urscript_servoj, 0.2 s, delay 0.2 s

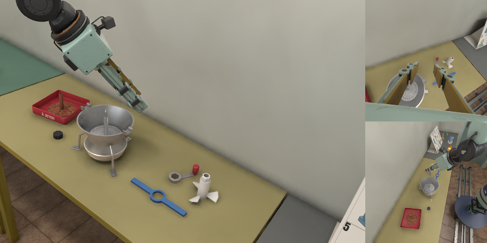R joints -21 34 141 -122 36 -7, 669 63 243, 53 -33 -78, -52 -85 0, 55. Torso joints 166. Camera 71 -470 714, 71 44 -55, 59 -80 12
servoj([-0.3617, 0.5931, 2.4541, -2.1313, 0.6222, -0.1215])
rq_move(175)
set_torso([0.166])

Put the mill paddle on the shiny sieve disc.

servoj([-0.1634, 0.6048, 2.4706, -2.3424, 0.6447, -0.0759])
